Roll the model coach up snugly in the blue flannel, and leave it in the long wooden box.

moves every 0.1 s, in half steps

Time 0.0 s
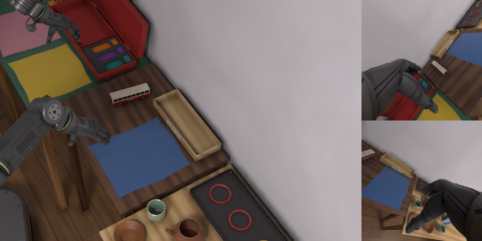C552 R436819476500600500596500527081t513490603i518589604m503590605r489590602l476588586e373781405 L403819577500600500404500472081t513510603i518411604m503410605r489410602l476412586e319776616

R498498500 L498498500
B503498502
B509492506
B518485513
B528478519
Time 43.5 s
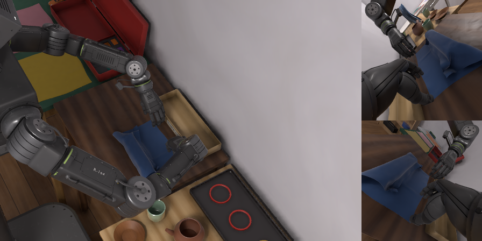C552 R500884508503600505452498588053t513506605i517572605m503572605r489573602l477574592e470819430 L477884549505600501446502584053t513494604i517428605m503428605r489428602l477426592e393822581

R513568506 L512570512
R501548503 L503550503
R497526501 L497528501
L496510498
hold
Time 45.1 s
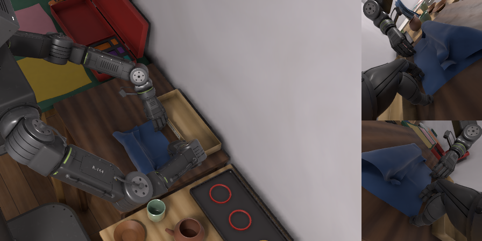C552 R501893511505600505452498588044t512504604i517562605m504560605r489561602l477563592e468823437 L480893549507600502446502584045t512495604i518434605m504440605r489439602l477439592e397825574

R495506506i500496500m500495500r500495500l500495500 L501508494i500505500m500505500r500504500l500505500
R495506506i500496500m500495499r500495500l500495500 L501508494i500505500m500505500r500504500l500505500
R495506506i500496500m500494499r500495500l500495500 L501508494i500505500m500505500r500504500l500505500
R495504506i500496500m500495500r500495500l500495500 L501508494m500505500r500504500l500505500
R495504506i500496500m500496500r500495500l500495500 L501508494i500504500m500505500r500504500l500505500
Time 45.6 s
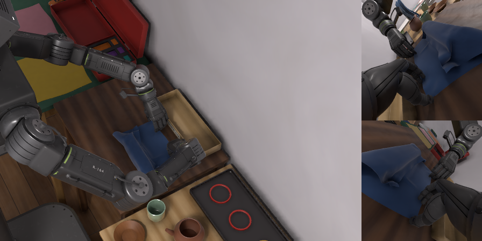C552 R500893512505600505452498588038t512503604i518556605m504552605r489553602l477555592e468823438 L481893548507600502446502584039t512495604i518441605m504448605r489446602l476447592e398825573

R495506506i500496500m500496500r500495500l500495500 L501508494i500504501m500505500r500504500l500505500
R495506506i500496500m500495500r500495500l500495500 L501508494m500505500r500504500l500505500
R495506506r500495500l500495500 L500508496i500504500m500505499r500504500l501505500
R495504506i500497500m500495500r500495500l500495500 L502508496i500505500m500506500r500504500l501505500
R495504506i500497500m500495500r500494500l500495500 L502508496i500505500m500505500r500504500l500505500
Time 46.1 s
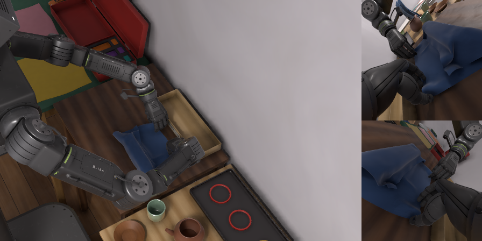C552 R500893513505600505452498588033t512504604i518551605m504546605r489546602l477548592e468824438 L481893547507600501446503584030t513493604i517446605m504455605r489451602l477454592e399825572

R495504506i500497500m500495500r500494500l500494500 L501508494i500505500m500505500r500505500l500505500
R495504506i500497501m500495500r500495500l500494500 L500508496i500505500m500505500r500505500l500504500
R493504506i500497501m500495500 L500508496i500505500r500505500
R493506506i500497501 L499508497i500505500r500505500
Ri500496500 Li500505500r500504500
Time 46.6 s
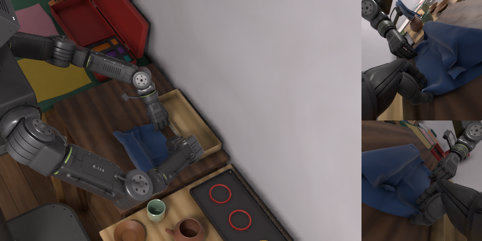C552 R499893515505600505452498588023t512506604i517544605m503538605r489538603l476540592e468824439 L483893545507600501446503584022t513492604i517454605m504462605r489459602l477460592e400825571

Ri500496500 Li500505500
Ri500496499 Li500506499
R498506499t501515499i500498499m500499499 Lt500488500i500504499m500501499
Rt502527497i499494497m500497498 Lt501477498i499509497m500504498
Rt503536493i499491496m501494497 Lt502467493i499513494m501506496
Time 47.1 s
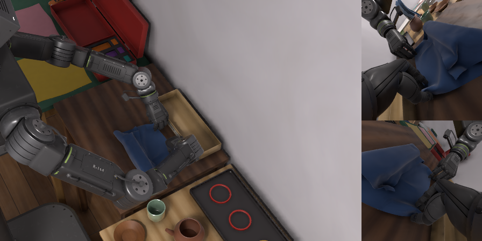C552 R499893515506600505452498588010t512513604i517535603m503536604r489538602l477540592e468824439 L482893545507600502446502584013t513488605i517461604m503464604r489462602l477460592e400825571

Rt504533491i499491495m501494497 Lt503465490i499513493
Rt503524492i499491495 Li499509495
Rm501497498 L499506497
Rt503524491 Li499511494
Lt503477492
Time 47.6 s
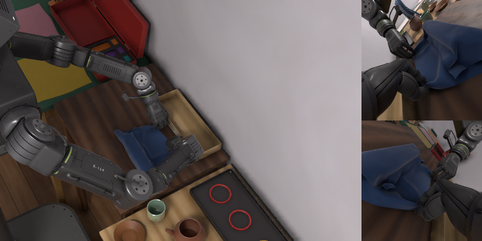C552 R499893515505600505452498588000t512525603i517535603m503534603r489538602l477540592e468824439 L482893545507600502446502584000t513475603i517465603m504466603r489462602l477460592e400825571

Lt503476491
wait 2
R497504501
R497500501 L496502498
R494482499501500498500 L493484497501500498500
R493462497503500497500e509482469 L487462494502500495500e481488537
R488442492506500492500t503523491 L480442491504500491500
